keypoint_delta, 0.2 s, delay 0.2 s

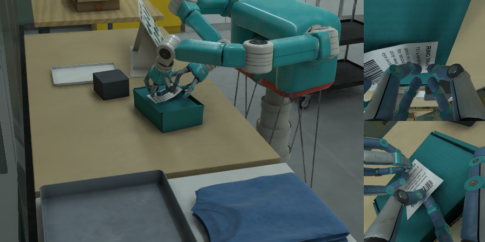R -2 722 1711, -79 60 -14, 55 79 27, 0, tips 0 -6 122, 87 0 116, 0 5 123, -86 0 116. L -80 726 1674, -25 89 39, -33 30 -90, 17, tips 0 15 123, 15 0 123, 0 -15 123, -15 0 123. Base. Camera 1629, 1 45 89, 100 -2 0

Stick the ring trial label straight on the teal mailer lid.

R500500500t500502498i504500496m500496498r500500500 L500524500498500497501498505t500499500i500500500m500500500r500500499 B500500500
